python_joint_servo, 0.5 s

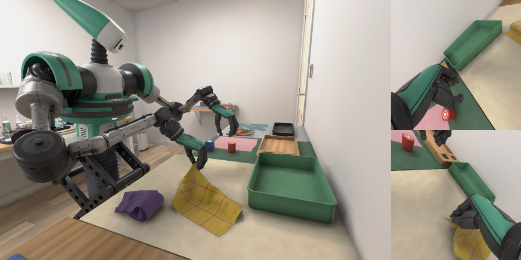R joints 53 35 -66 117 27 -72 48, 465 -4 61, 5 3 -100, 90 43 6, 0, tips 13 45 124, 21 51 126, 3 51 126, -12 47 122, -28 49 109. L joints 29 49 -19 120 41 -77 26, 515 225 130, 6 -2 -100, -98 19 -7, 31, tips 15 -24 124, 21 -70 125, 4 -70 125, -12 -71 121, -27 -73 109. Torso joints 235. Base. Camera 736 -624 352, -39 89 -22, 92 39 -4
right.servo_j([0.930, 0.614, -1.157, 2.047, 0.472, -1.265, 0.832])
right.gripper.move(0.000)
right.move_thumb(0.013, 0.045, 0.124)
right.move_index(0.021, 0.051, 0.126)
right.move_middle(0.003, 0.051, 0.126)
right.move_ring(-0.012, 0.047, 0.122)
right.move_little(-0.028, 0.049, 0.109)
left.servo_j([0.510, 0.848, -0.333, 2.100, 0.722, -1.350, 0.451])
left.gripper.move(0.031)
left.move_thumb(0.015, -0.024, 0.124)
left.move_index(0.021, -0.070, 0.125)
left.move_middle(0.004, -0.070, 0.125)
left.move_ring(-0.012, -0.071, 0.121)
left.move_little(-0.027, -0.073, 0.109)
torso.move(0.235)
base.move(0.000, 0.000, 0.000)

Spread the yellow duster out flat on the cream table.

right.servo_j([0.918, 0.394, -1.304, 2.029, 0.334, -1.343, 0.902])
right.move_thumb(0.017, 0.061, 0.117)
right.move_index(0.020, 0.039, 0.121)
right.move_middle(0.005, 0.045, 0.123)
